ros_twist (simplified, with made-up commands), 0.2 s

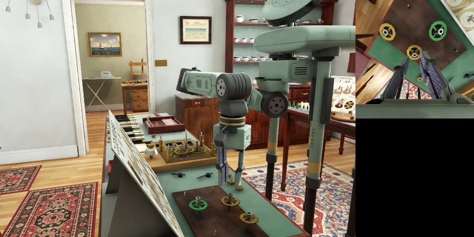R 573 352 106, 0 0 -100, 66 -75 0, 28. Base. Camera 865 943 415, -24 -95 -22, -97 25 -2

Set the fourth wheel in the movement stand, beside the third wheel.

twist: {linear: {x: -0.004, y: 0.004, z: -0.076}, angular: {x: 0.00, y: 0.00, z: 0.00}}
gripper: {position: 0.028}
cmd_vel: {linear: {x: 0.000, y: 0.000}, angular: {z: 0.00}}
